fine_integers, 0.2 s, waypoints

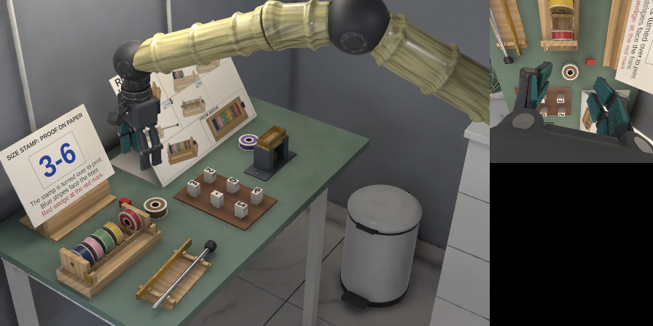R 948 -407 191, 1 1 -100, 60 -80 0, 70. Camera 754 986 1153, -2 -81 -58, -100 3 0
94780,-40660,19068,-29780,-9829,-235,6985

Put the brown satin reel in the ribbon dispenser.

93532,-43182,19212,-29994,-8042,-1960,6985
